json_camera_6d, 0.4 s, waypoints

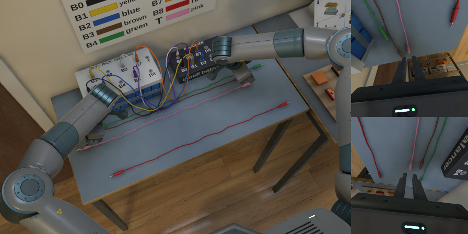R 270 -148 1230, 48 20 85, -39 -82 42, 19. L -322 85 1132, -45 53 72, 31 85 -43, 19. Base. Camera 1101, -3 -45 -89
{"right": {"position": [0.270, -0.148, 1.230], "rotation": [-0.785, 0.531, 0.318, -0.386, -0.822, 0.418], "gripper": 0.019}, "left": {"position": [-0.322, 0.085, 1.132], "rotation": [0.836, -0.023, 0.548, 0.308, 0.847, -0.433], "gripper": 0.019}, "base": [0.000, 0.000, 0.000]}

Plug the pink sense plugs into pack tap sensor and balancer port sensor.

{"right": {"position": [0.266, -0.127, 1.267], "rotation": [-0.786, 0.531, 0.318, -0.386, -0.822, 0.418], "gripper": 0.019}, "left": {"position": [-0.315, 0.102, 1.171], "rotation": [0.839, -0.017, 0.544, 0.299, 0.849, -0.435], "gripper": 0.019}, "base": [0.000, 0.000, 0.000]}
